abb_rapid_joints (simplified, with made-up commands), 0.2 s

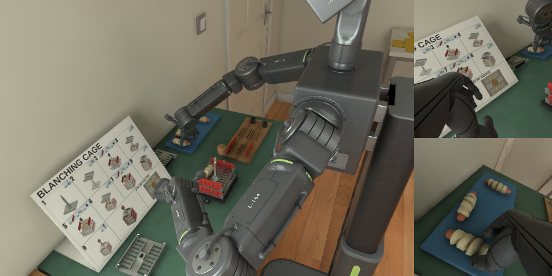R joints 73 12 -113 52 60 -71 155, 630 -168 30, 31 16 -94, -2 -98 -17, 13, tips 12 21 104, 13 57 105, 6 36 59, -8 34 53, -18 33 48. L joints 29 71 -59 123 33 -32 63, 448 203 132, 7 -36 -93, -97 18 -14, 19, tips 14 -18 91, 14 -61 92, 5 -37 62, -8 -34 55, -18 -33 50. Torso joints 850. Base. Camera 15 759 855, 38 -71 -59, -90 -44 -5
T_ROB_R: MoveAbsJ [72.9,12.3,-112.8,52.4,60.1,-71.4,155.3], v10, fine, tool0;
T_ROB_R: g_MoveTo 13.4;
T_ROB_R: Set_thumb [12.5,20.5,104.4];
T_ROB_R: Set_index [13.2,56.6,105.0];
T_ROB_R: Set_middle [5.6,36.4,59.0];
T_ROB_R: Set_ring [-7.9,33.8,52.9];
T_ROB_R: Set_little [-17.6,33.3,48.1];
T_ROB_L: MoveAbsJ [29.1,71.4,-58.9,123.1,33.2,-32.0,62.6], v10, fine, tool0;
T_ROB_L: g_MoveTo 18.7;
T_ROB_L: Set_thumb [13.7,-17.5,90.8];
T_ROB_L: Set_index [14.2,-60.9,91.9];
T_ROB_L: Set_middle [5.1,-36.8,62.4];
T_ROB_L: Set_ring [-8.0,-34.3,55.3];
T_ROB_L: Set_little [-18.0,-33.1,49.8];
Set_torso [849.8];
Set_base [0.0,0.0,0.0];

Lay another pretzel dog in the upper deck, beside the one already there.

T_ROB_R: MoveAbsJ [78.8,18.8,-115.3,66.6,59.7,-72.5,156.2], v300, fine, tool0;
T_ROB_R: g_MoveTo 0.0;
T_ROB_R: Set_thumb [13.4,32.2,101.6];
T_ROB_R: Set_index [14.1,44.5,102.0];
T_ROB_R: Set_middle [5.6,36.4,56.7];
T_ROB_R: Set_ring [-7.9,33.8,51.6];
T_ROB_R: Set_little [-17.1,33.3,46.5];
T_ROB_L: MoveAbsJ [29.1,71.4,-58.9,123.1,33.1,-32.0,62.7], v10, fine, tool0;
T_ROB_L: Set_thumb [13.6,-17.6,90.8];
T_ROB_L: Set_index [14.1,-60.9,92.0];
T_ROB_L: Set_middle [5.1,-36.8,62.5];
T_ROB_L: Set_ring [-8.1,-34.4,55.3];
T_ROB_L: Set_little [-18.1,-33.2,49.3];
Set_base [-0.1,0.1,0.0];
